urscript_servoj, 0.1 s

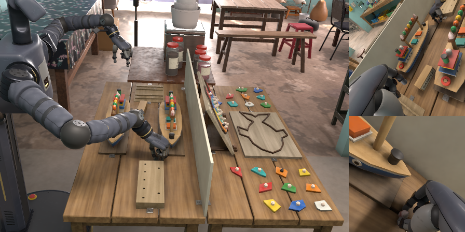R joints 74 47 -93 99 41 -61 72, 597 -216 16, 0 0 -100, 100 -8 0, 5, tips 15 32 125, 16 60 126, 6 43 74, -10 40 66, -22 39 60. L joints 113 86 -97 122 102 -66 -4, 435 313 243, 0 0 -100, -77 64 0, 47, tips 15 -4 124, 15 -89 125, 7 -43 74, -10 -40 66, -21 -39 59. Torso joints 652. Camera 467 -1463 914, 13 87 -48, 99 -11 6
servoj([1.2922, 0.8243, -1.6295, 1.7329, 0.7132, -1.0678, 1.2553]) # right
rq_move(242) # right
set_thumb([0.015, 0.032, 0.125]) # right
set_index([0.016, 0.060, 0.126]) # right
set_middle([0.006, 0.043, 0.074]) # right
set_ring([-0.010, 0.040, 0.066]) # right
set_little([-0.022, 0.039, 0.060]) # right
servoj([1.9714, 1.5056, -1.6934, 2.1219, 1.7786, -1.1482, -0.0687]) # left
rq_move(130) # left
set_thumb([0.015, -0.004, 0.124]) # left
set_index([0.015, -0.089, 0.125]) # left
set_middle([0.007, -0.043, 0.074]) # left
set_ring([-0.010, -0.040, 0.066]) # left
set_little([-0.021, -0.039, 0.059]) # left
set_torso([0.652])

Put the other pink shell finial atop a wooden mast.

servoj([1.2906, 0.8232, -1.6299, 1.7313, 0.7119, -1.0667, 1.2559]) # right
rq_move(255) # right
set_thumb([0.017, 0.048, 0.119]) # right
set_index([0.019, 0.044, 0.119]) # right
set_middle([0.006, 0.043, 0.071]) # right
set_ring([-0.010, 0.040, 0.063]) # right
set_little([-0.021, 0.039, 0.058]) # right
rq_move(132) # left
set_ring([-0.010, -0.041, 0.065]) # left
